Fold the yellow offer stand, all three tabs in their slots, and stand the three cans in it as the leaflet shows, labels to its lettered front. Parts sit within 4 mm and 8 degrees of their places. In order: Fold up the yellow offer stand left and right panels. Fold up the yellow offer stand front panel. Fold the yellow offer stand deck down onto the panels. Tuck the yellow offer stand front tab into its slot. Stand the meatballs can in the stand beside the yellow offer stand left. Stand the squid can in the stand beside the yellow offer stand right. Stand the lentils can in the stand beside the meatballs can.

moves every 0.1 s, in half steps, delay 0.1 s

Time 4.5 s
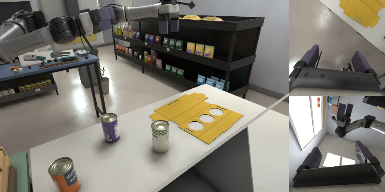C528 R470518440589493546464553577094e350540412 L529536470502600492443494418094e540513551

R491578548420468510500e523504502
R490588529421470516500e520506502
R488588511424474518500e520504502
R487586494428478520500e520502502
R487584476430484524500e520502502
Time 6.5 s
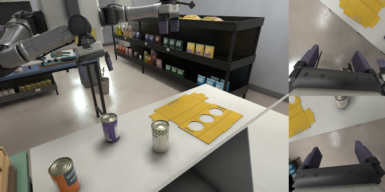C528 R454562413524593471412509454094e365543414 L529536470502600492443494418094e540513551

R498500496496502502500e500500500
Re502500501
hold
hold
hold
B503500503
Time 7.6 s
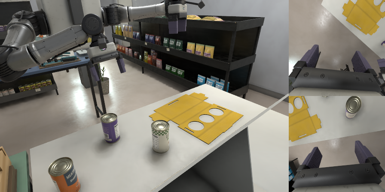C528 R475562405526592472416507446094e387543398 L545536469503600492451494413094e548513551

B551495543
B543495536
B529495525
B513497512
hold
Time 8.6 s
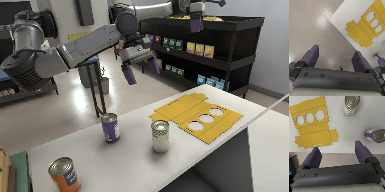C528 R498562397529592475423507437094e412543380 L560536468503600492461494408094e554513550

hold
hold
hold
R507510497500500500460 L502520489498506496460
R512522496500500500460 L505542479495512494460
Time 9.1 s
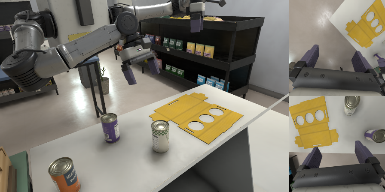C528 R499563397529592475423507437094e412543380 L561537468504600492460494409094e555514550

R517532497500500500460 L507562466491516492460
R521536498500500500460 L510574458491520489500
R523546494500500500467 L511588452490526486500
R523552494 L511594449487528484465
R522558496 L509600448487526484500
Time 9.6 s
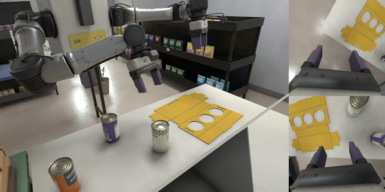C528 R504572395529593475422507437060e414547382 L563555458511598483443492418072e555521547

R519558496 L509600448487526486500
R518556495 L511598452489524488500
R512550496 L509594455489520488500e494540477
R509542497 L508586464492514490500e494534477
R506536499 L506574470495510494500e493532478
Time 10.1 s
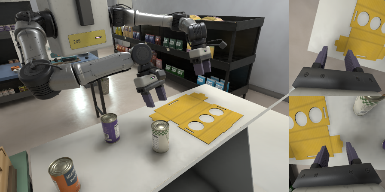C528 R509588394529593475423507437050e417554386 L565584444518594470426493434050e554535539

R506528499 L506556477495508497500e494526484
R504522498 L503542485495506497500
R503514499 L503522492
hold
hold
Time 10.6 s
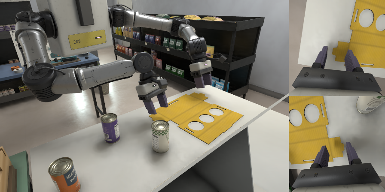C528 R510593394529592475423507437050e417556388 L566593440518592467422493437050e552539537

hold
L500500500
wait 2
R503518495499500502500 L497518491
R506536492 L495534482503500499500
R508542496 L491542484
R506536502 L491536492
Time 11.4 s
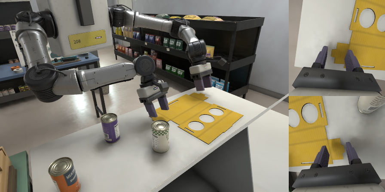C528 R511598393528593475422506437050e418558389 L566598438519593467422494437050e551542533

R505528506 L495526497
R505516506 L497514498
R507504505 L495506494
R510502507 L493502493
R510498507 L495496497
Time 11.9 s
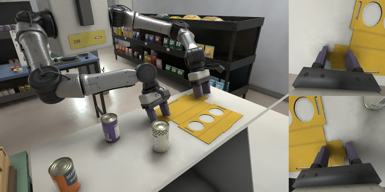C528 R512603394527593474422506437050e419560391 L564603436519593468423494437051e551544531

R507492505 L497490498
R504486505 L495484497
R505482503 L493482495
R505488503 L493486495
L496494495
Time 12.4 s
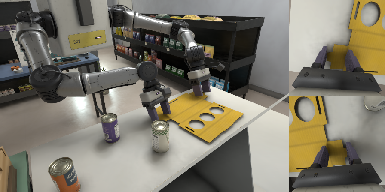C528 R512601394527593474422505437051e420559390 L564600436519593468423494437052e551543532

R499506502 L500508500
R494514498 L503518502
R492514497 L504516505
R495510497 L504510505
L503504502
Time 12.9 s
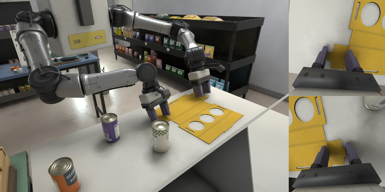C528 R511603394528593475423506437050e418560390 L564602437519593468422494437050e551544532

hold
hold
R506502502 L496502495
R508502506 L491502492
R508502506 L491498492
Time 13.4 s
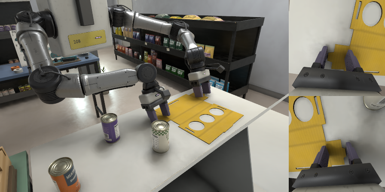C528 R512603394528593475422506437050e419560390 L564603437519593468423494437051e551544532

L495492497
L495484497497500501500
L495480497
L495484494
L496492495
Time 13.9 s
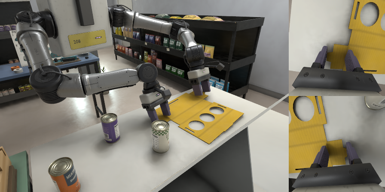C528 R512603394527593474422506437050e419560391 L564600436519593468423494437052e551543532

R502502501 L500504500
R498502499 L505516503
R498502496 L507520505
R496502495 L505516503
hold
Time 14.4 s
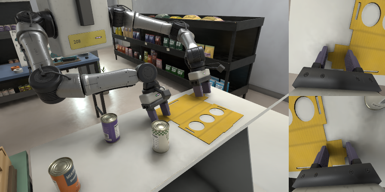C528 R512603394528593475423507437049e419560390 L565603437519593467423493437050e551544532

hold
R502502501 L495502497
R505502503 L490502493
R505500503 L490500493
R503496502 L493496495
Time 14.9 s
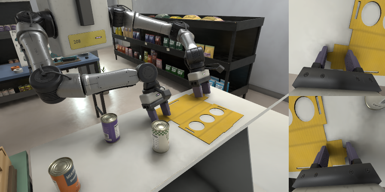C528 R512603394528593475422506437050e419560391 L564603437519593468423494437051e551544532

R503490502 L495488494
R505484503 L495480494
R508480506 L493476493
R510476510 L488474492
R514472515 L483470486e502482489
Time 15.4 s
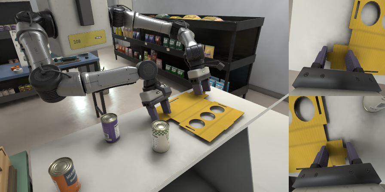C528 R512599394527593474422505437052e420558390 L564598436520593468423495437053e551543532

R519472518 L478470482
R517480514 L483480486
hold
R501502506 L495500497
hold
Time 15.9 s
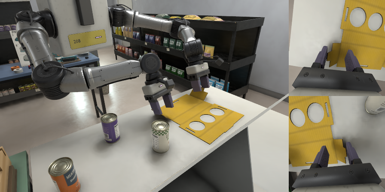C528 R515595396528593474422506437051e422556391 L561594434519593468423494437051e551540530

R501502506501500498497 L495500497499500502496
R508494510 L488492492
R514488515 L480486486499500502492
R519488518501500498493 L477486484
R519494518501500498491 L478492482500500500496
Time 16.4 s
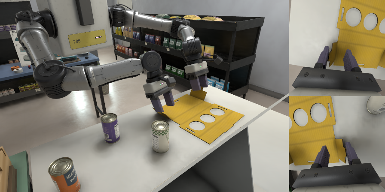C528 R517593398528592474423506437044e425555392 L558591432519593467423494437043e551539528

R517500514 L480500484
R512508511500500500497 L483510486500500500496
R507518507 L488514492
R504528505 L490512493499500502500
R502528501 L485508490495500507500
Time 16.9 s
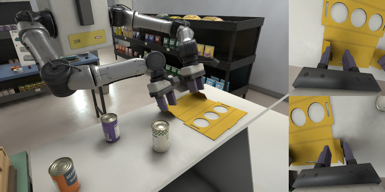C528 R520596401528592474423506437037e427557394 L554593429519593467423493437036e550541525

R502522501 L480506484490500510500
R500512500 L479512481487500515500
L480520484486500517500
R500494500 L485526487487500515500
R503486502 L487526491489500512500
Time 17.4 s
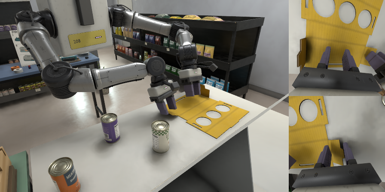C528 R520599401528593475423506437036e427558395 L549597424508591458424478438036e549545525

R510480507503500495500 L492522494494500508500
R515482513508500491500 L497514498
R522494518512500486500
R525508520514500483500
R520520516514500483500
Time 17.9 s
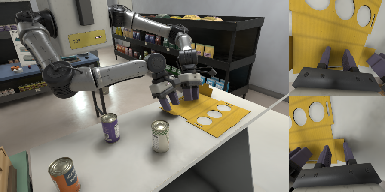C528 R525596404537591482424519438036e428559396 L548601423504589455426473439036e548548525

R514526515512500486500
R507520507506500492500
R505512503
hold
L502498501
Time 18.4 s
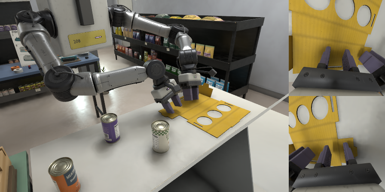C528 R527600406543589487425527439036e427563398 L548601423504589455426473439036e548548525

hold
hold
hold
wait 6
R498500499498500499500 L500498500498500499500
R496488499490502493500 L503488502496498492500
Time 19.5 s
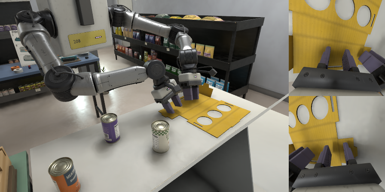C528 R527600406543589487425527439036e427563398 L548600424504589455426473439036e548548525

R492478497480506491500 L505476506493496485500
R487474494471508492500 L510472510495496479500
R487476491466506496500 L515474513498496474500
R484482489464504499500 L521484519499496473500
R479490488466504501500 L527498524502498472500e506490519
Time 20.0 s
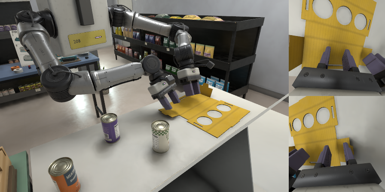C528 R524595405547581464424517437036e425561395 L551594426521585452424483438036e550545529

R465504488466504501500e489480480 L536512532502500472500e506494523
R454516490464502499500e486468471 L541518533500500471500e503502527
R458520505468502493500e493468478 L528522522494498477500
R471520524474500485496e516444484 L509520504487500484496
R478516528476500481500e545408492 L503516499485500487500
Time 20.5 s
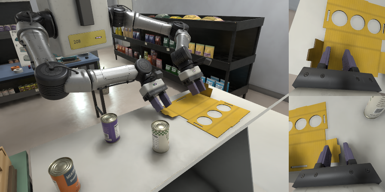C528 R514597404548564440422500437036e424552390 L559598432541577451423500437036e550547535

R481512524478500482500e561396506 L503512499486500488500
R488508511485500490500e547430513 L501508498490500493500
Re520468506
hold
hold
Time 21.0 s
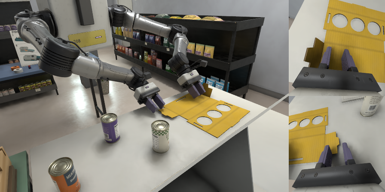C528 R511600408555550433423500437032e433537391 L559600432545569444422500437032e549550537

hold
hold
hold
R502488501508500506518 L500504500
R506476499519500511500 L500506500
